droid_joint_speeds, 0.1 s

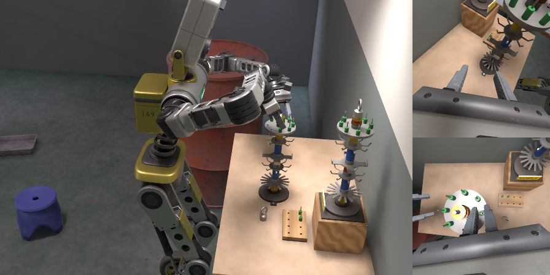R joints 123 31 -100 125 -93 74 80, 399 -44 340, 48 13 -87, 27 -96 0, 14. L joints 40 68 -39 125 -85 58 -23, 406 158 248, 28 -67 -68, -92 -39 0, 56. Torso joints 425. Base. Camera 339 -1601 1205, -11 85 -52, 99 14 1

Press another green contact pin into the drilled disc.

[-0.01, 0.00, -0.01, 0.02, -0.06, -0.02, 0.04, 0.84, 0.00, 0.00, 0.00, 0.00, 0.00, 0.00, 0.00, 0.49, 0.000, 0.000, 0.000, 0.00]
